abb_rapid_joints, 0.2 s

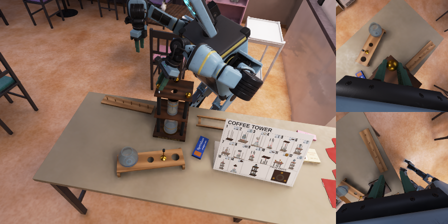R joints 146 42 -90 103 -64 104 -61, 446 -199 389, -1 -1 -100, -82 -58 1, 42. L joints 146 40 -93 109 95 -86 59, 514 155 389, 42 -7 -90, -18 -98 -1, 28. Torso joints 411. Base. Camera 881 766 993, -38 -55 -74, -85 52 5
T_ROB_R: MoveAbsJ [145.5,42.1,-90.3,103.5,-63.6,103.9,-60.9], vmax, fine, tool0;
T_ROB_R: g_MoveTo 42.0;
T_ROB_L: MoveAbsJ [146.4,40.4,-92.6,109.0,95.5,-85.8,59.1], vmax, fine, tool0;
T_ROB_L: g_MoveTo 28.0;
Set_torso [410.7];
Set_base [0.0,0.0,0.0];

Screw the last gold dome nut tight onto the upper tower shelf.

T_ROB_L: MoveAbsJ [146.1,40.6,-92.7,109.8,95.0,-85.5,59.6], vmax, fine, tool0;
T_ROB_L: g_MoveTo 22.2;
Set_base [0.1,-0.1,0.0];
